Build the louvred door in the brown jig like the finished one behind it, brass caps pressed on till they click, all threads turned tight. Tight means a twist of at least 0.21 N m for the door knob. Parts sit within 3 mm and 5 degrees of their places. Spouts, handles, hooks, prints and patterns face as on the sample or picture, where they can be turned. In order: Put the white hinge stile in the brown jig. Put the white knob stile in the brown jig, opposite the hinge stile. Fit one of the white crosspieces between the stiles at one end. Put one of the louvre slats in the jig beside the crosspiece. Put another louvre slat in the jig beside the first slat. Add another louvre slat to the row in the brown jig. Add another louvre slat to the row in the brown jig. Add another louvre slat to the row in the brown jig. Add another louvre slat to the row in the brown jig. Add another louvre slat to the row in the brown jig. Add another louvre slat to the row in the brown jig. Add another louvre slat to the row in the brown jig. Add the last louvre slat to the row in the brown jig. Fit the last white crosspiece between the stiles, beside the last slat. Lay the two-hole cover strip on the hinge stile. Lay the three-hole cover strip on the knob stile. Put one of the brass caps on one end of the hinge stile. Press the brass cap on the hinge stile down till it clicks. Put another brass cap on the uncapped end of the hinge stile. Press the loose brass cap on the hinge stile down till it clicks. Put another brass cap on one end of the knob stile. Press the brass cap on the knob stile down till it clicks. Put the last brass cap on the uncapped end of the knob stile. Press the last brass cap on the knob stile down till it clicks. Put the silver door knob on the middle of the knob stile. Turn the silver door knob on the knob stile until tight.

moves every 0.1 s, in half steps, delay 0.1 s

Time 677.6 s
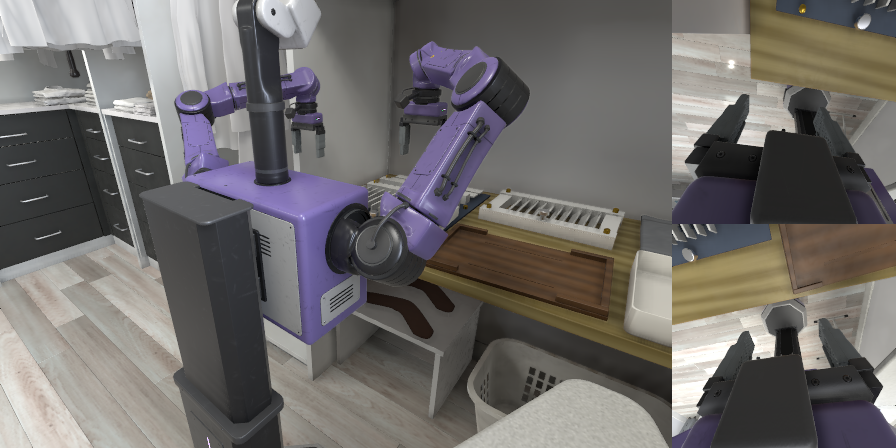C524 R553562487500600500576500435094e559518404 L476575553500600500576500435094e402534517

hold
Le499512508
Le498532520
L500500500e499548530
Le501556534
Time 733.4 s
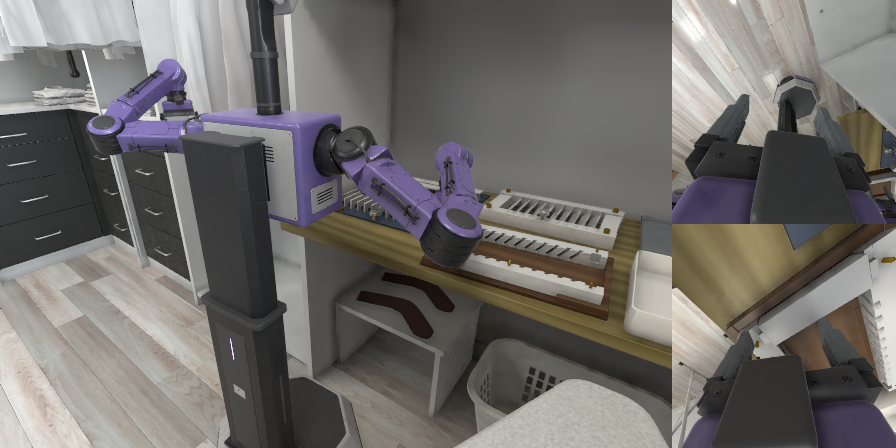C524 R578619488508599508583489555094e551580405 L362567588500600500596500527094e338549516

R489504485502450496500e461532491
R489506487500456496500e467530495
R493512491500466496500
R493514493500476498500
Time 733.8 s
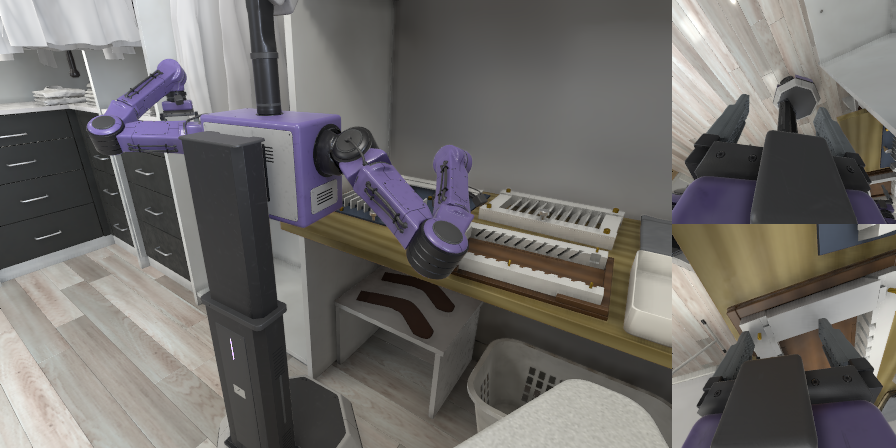C524 R576619486508599511565487575094e544585403 L361567588500600500596500527094e338549516

R496512496
R498508498500494500500
hold
hold
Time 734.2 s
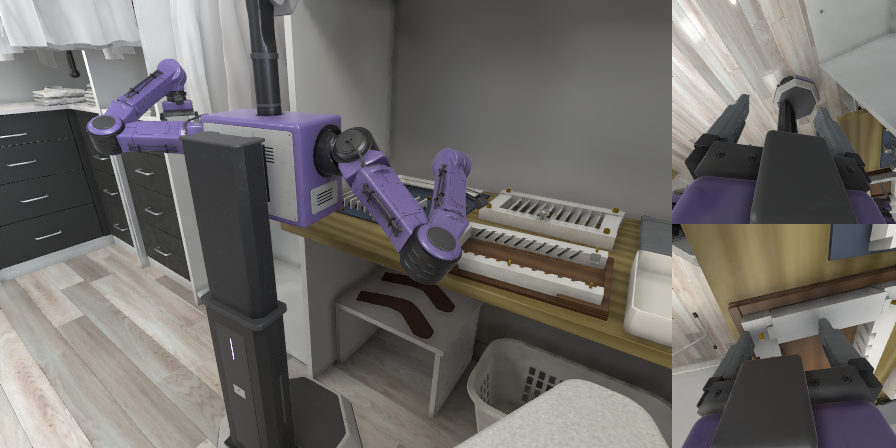C524 R575621485508599511558486580094e541587403 L361567588500600500596500527094e338549516

hold
R500508500
R500516500
R500524498
R500526498
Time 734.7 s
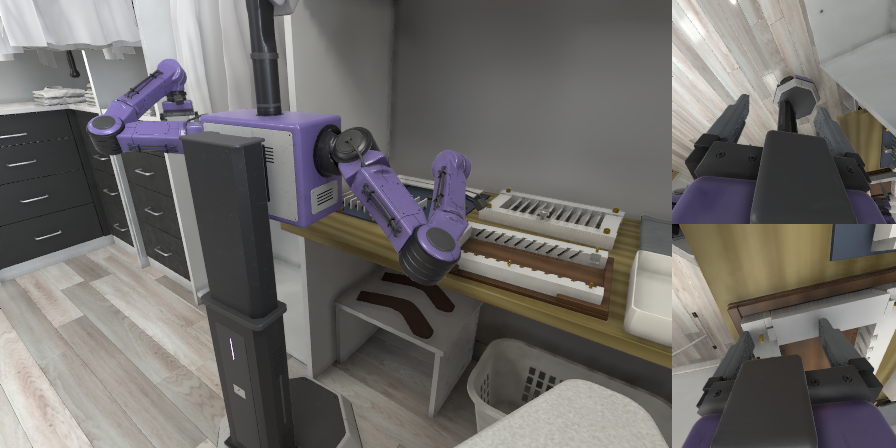C524 R575622485508599511558486580094e541588403 L361567588500600500596500527094e338549516

R500528498500500500500
R500534496498500502500
R500538496496500504500e488514503
R497540494494500505500
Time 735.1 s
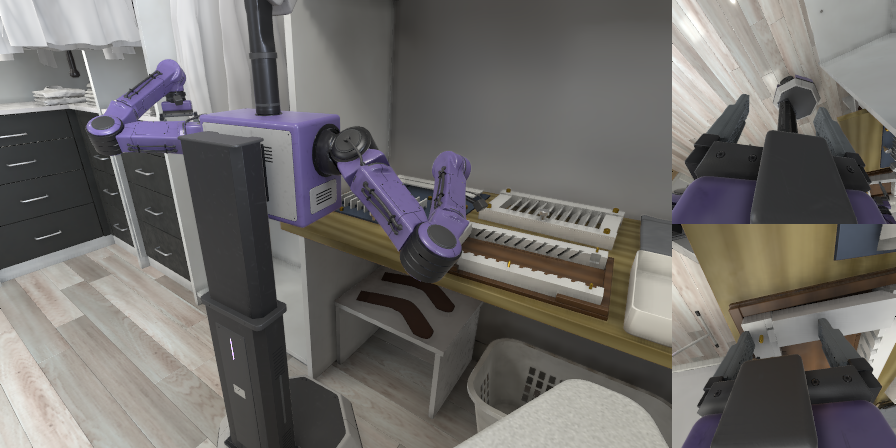C524 R575623485506599509558489580093e542587403 L361567588500600500596500527094e338549516

R497542494494500505500
R500542496494500505500
R500542496494500505500
R500540496496500504500
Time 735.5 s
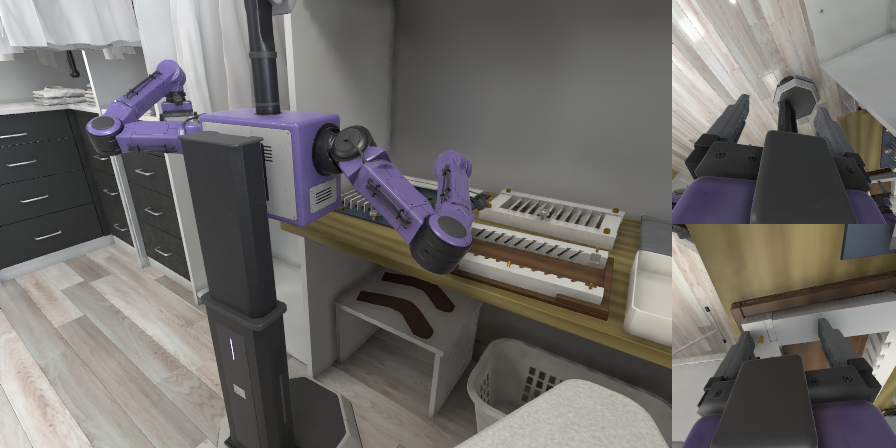C524 R575624485502600502559497581093e547584405 L361567588500600500596500527094e338549516

hold
hold
R497536494508500495500
R499536494509500493500
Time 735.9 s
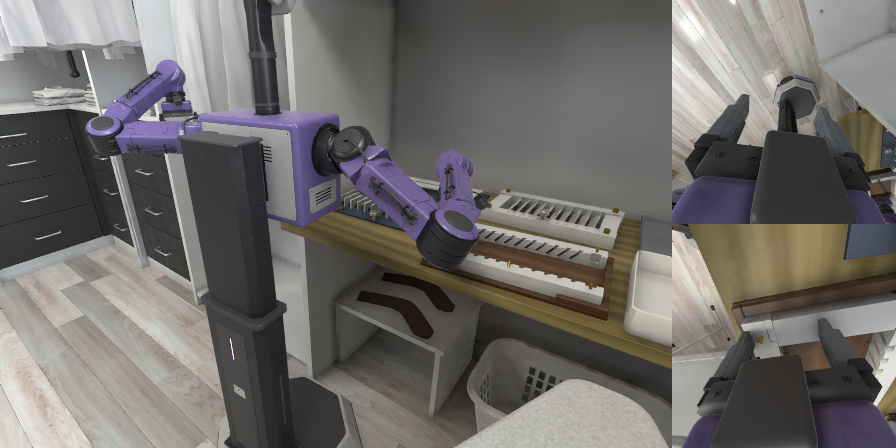C524 R575625485500600500559500581093e550581406 L361567588500600500596500527094e338549516

hold
hold
R500536496
R500536496510500495500
hold
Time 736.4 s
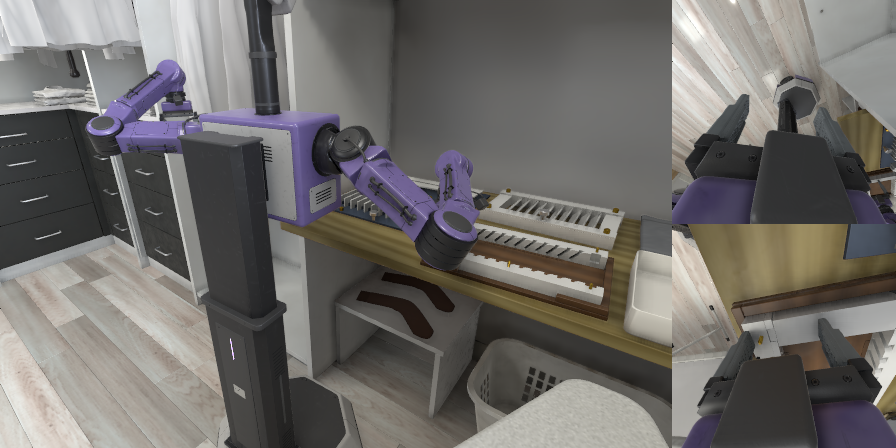C524 R575625485501600500559499581093e549582405 L361567588500600500596500527094e338549516

hold
hold
R500520498506500497500
R502506500504500500500
R502492500502500500500
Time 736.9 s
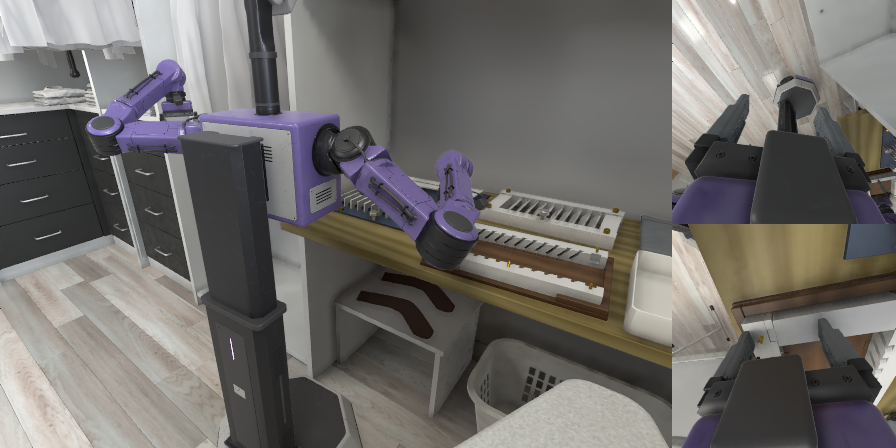C524 R575625485500600500559500581093e550582405 L361567588500600500596500527094e338549516

R502482500e502496500
R502480502e502498502
Re502498502
R500492502500500500500
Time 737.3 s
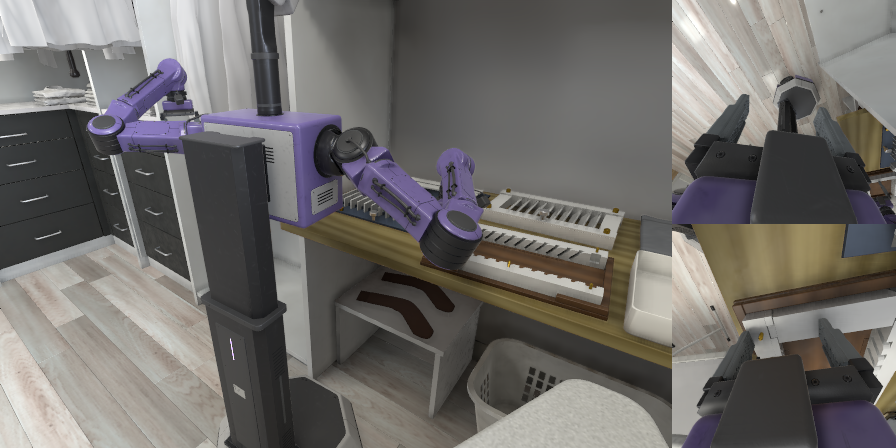C524 R575623485500600501559499581094e550581405 L362566588500600500596500527094e338549516

hold
hold
hold
R498480502500502500460
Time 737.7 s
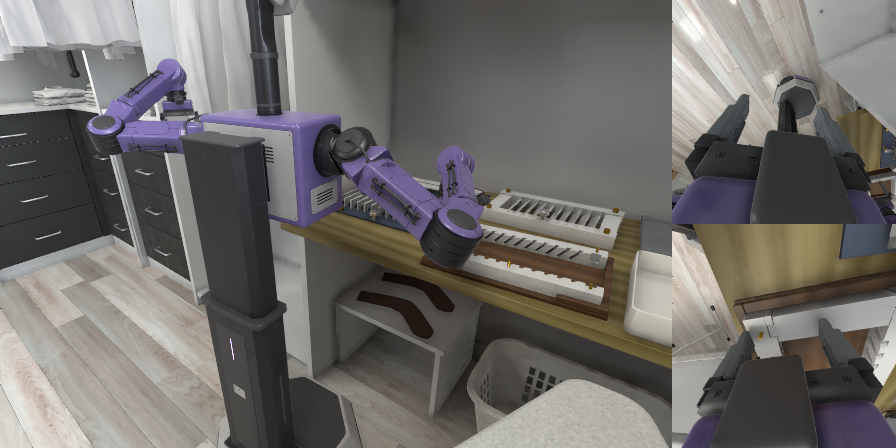C524 R575622485500600501559499581094e551580405 L362566588500600500596500527094e338549516

R495460509500504500460
R485452533500512500460
R476460562500522500465
R460476596500534500500
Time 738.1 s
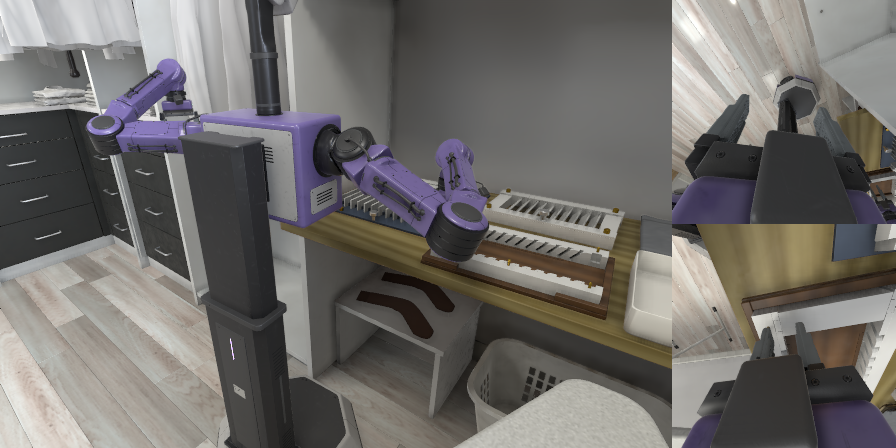C524 R574617487500600501562499579020e553577406 L361566587500600500596500527094e338549516

R449488619500544500500
R440496634500550500500
R438500638500552500500
R438500640502554500500
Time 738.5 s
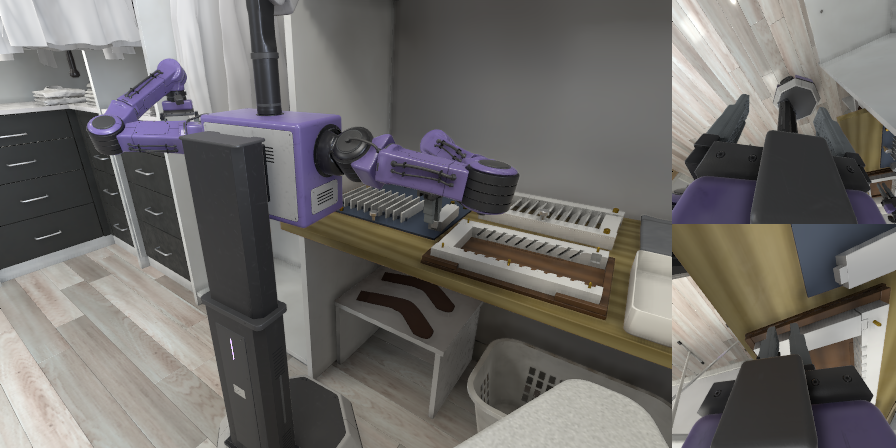C524 R567614505501600500577500563019e570560419 L362566588500600500596500527094e338549516

R437502642502554502500
R435502642502554502500
R431502645502554502500
R429500645504554502500
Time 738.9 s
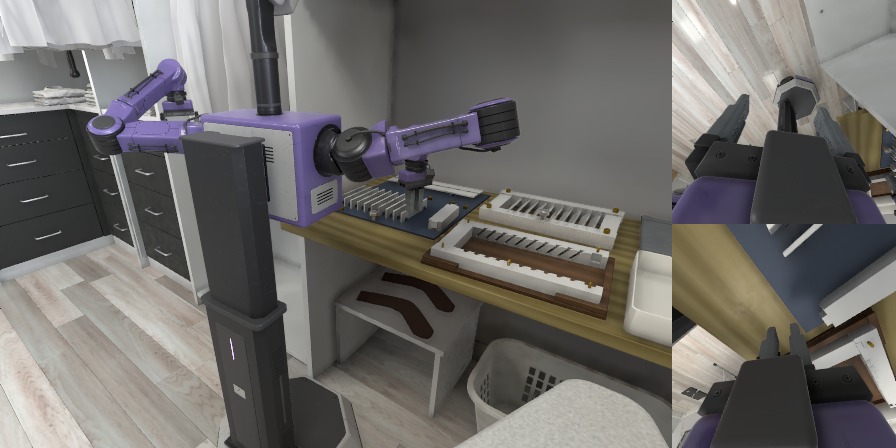C524 R557614526501600499592500539019e580536447 L362566588500600500596500527094e338549516

R427500645504554502500e466448674
R427500643504552502500e454464663
R427500643502552502500e446478656
R424500641502552502500e435488648
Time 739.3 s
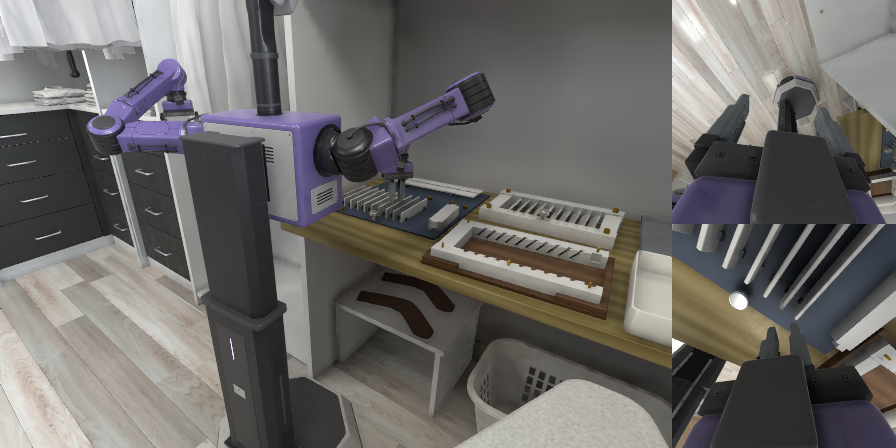C524 R547614548501600499599499511019e576525475 L362567588500600500596500527094e338549516

R424500641502554502500e426496639
R422500640502554500500e419504630
R422500640504554500500e413514622
R422500640504554500500e406524617
